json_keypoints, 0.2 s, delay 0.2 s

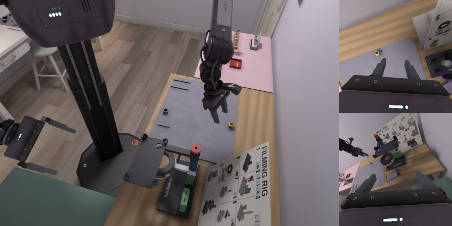R 381 -163 291, 50 71 -50, 60 -70 -39, 110. L 436 394 185, 28 24 -93, 35 -93 -13, 52. Base. Camera 807 -78 833, -56 35 -75, 50 86 3
{"right": {"points": [321.2, -248.6, 350.8, 342.0, -118.2, 316.6, 420.1, -208.7, 265.6]}, "left": {"points": [402.4, 365.6, 296.9, 448.5, 361.0, 180.5, 423.1, 427.4, 190.0]}, "base": [0.0, 0.0, 0.000]}

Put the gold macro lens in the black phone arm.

{"right": {"points": [321.0, -248.5, 351.1, 341.8, -118.0, 316.9, 419.9, -208.6, 265.9]}, "left": {"points": [351.3, 435.0, 224.5, 416.9, 446.8, 118.5, 370.7, 501.6, 120.2]}, "base": [-0.2, 0.1, 0.000]}
